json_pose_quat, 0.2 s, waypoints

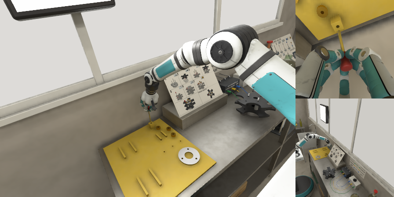R 810 79 991, 39 4 -92, 89 25 39, 14, tips 0 -16 146, 15 -5 147, 9 13 147, -9 11 146, -13 -5 146. Base. Camera 105 424 1489, 78 -39 -48, -52 -84 -16
{"arm": {"position": [0.810, 0.079, 0.991], "rotation": [0.144, 0.595, 0.779, 0.138], "gripper": 0.014, "thumb": [0.000, -0.016, 0.146], "index": [0.015, -0.005, 0.147], "middle": [0.009, 0.013, 0.147], "ring": [-0.009, 0.011, 0.146], "little": [-0.013, -0.005, 0.146]}, "base": [0.000, 0.000, 0.000]}

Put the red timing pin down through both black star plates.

{"arm": {"position": [0.809, 0.079, 0.996], "gripper": 0.000, "thumb": [0.000, -0.005, 0.141], "index": [-0.002, 0.000, 0.137], "middle": [0.000, 0.000, 0.138], "ring": [0.000, 0.000, 0.138], "little": [0.000, 0.000, 0.138]}}
